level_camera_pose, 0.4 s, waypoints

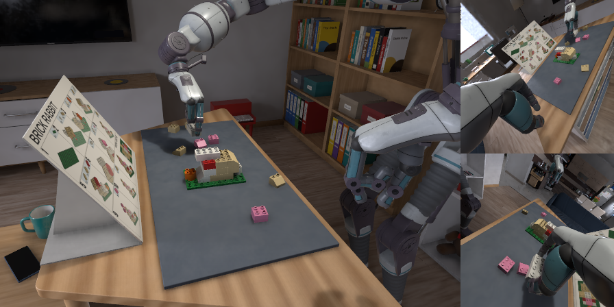R -114 388 926, 1 100 -1, 37 -1 -93, 37, tips 21 19 153, 21 96 154, 9 56 79. L 233 291 413, 0 100 0, 97 0 -23, 4, tips 22 -40 153, 24 -75 155, 9 -54 93. Camera 471, 0 47 88, 100 -1 0
R471597481501600499537499407037t500500500i500500500m500500500 L558573353500600500597500477004t500500500i500500500m500500500

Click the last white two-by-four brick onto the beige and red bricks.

R484586449501600499529498404022t502531494i504470494 L558573353500600500597500477003
